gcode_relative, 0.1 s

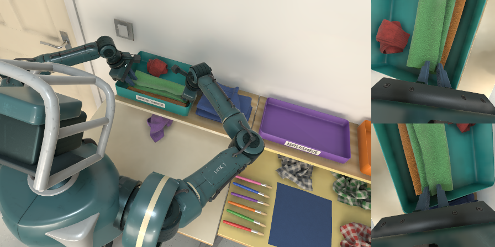R 597 -117 373, 29 26 -92, 95 0 30, 18. L 587 120 375, 28 -27 -92, -96 -1 -28, 19. Base. Camera -127 -306 1167, 59 14 -80, 33 -94 7

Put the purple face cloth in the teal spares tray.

T1 G91 G1 X-3.4 Y0.0 Z2.4 A0.0 B1.3 C0.0 S18.2
T2 G91 G1 X-2.6 Y-0.7 Z2.5 A0.0 B1.7 C-0.5 S18.8
